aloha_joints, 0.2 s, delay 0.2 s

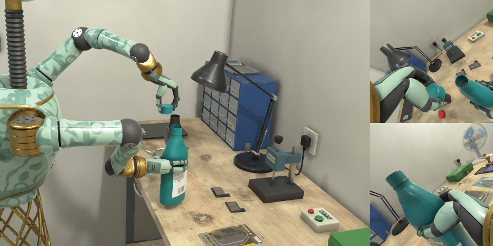R joints 93 4 42 102 0 89 41, 495 7 153, 72 67 -18, 68 -73 0, 56, tips 11 6 104, 16 76 108, 3 73 105. L joints 137 10 57 80 103 73 -100, 482 69 306, 0 0 -100, -94 -34 0, 32, tips 13 -15 104, 18 -59 105, 4 -60 105. Torso joints 781. Camera 106 -1180 726, 31 89 -34, 95 -31 6
[2.389, 0.166, 0.986, 1.388, 1.798, 1.266, -1.738, 0.39, 0.013, -0.015, 0.104, 0.018, -0.059, 0.105, 0.004, -0.060, 0.105, 1.617, 0.063, 0.732, 1.788, 0.004, 1.545, 0.722, 0.70, 0.011, 0.006, 0.104, 0.016, 0.076, 0.108, 0.003, 0.073, 0.105, 0.781]

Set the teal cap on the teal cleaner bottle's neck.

[2.343, 0.006, 0.988, 1.244, 1.832, 1.338, -1.628, 0.21, 0.016, -0.041, 0.097, 0.017, -0.043, 0.100, 0.004, -0.051, 0.102, 1.588, 0.031, 0.696, 1.777, -0.096, 1.502, 0.748, 0.52, 0.016, 0.033, 0.100, 0.017, 0.070, 0.108, 0.004, 0.064, 0.104, 0.781]
